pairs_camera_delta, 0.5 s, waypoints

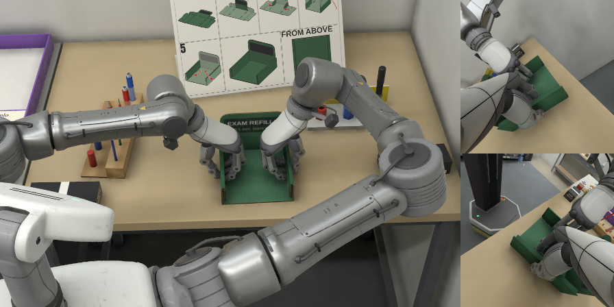R 128 37 1508, 26 69 68, -94 34 2, 5, tips 17 42 134, 25 64 135, 6 62 135, -12 56 127. L -19 44 1505, -1 71 70, -100 3 -5, 4, tips 18 -43 132, 26 -63 134, 6 -64 133, -13 -63 130. Base. Camera 1107, -3 -71 -70

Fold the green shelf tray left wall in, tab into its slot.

R: position x=-4 y=-6 z=+6 rotation rx=-0.3 ry=-4.1 rz=+6.9 grip=-4 thumb thumb_x=+4 thumb_y=+23 thumb_z=-10 index index_x=-1 index_y=-8 index_z=-2 middle middle_x=+0 middle_y=-4 middle_z=-1 ring ring_x=+0 ring_y=-6 ring_z=-3 | L: position x=-20 y=-10 z=+11 rotation rx=+0.0 ry=-0.4 rz=-0.6 grip=-4 thumb thumb_x=+5 thumb_y=-26 thumb_z=-13 index index_x=-2 index_y=+7 index_z=-2 middle middle_x=-1 middle_y=+5 middle_z=-3 ring ring_x=+1 ring_y=+7 ring_z=-3 | base forward=+0 left=+0 turn_left=+0.0
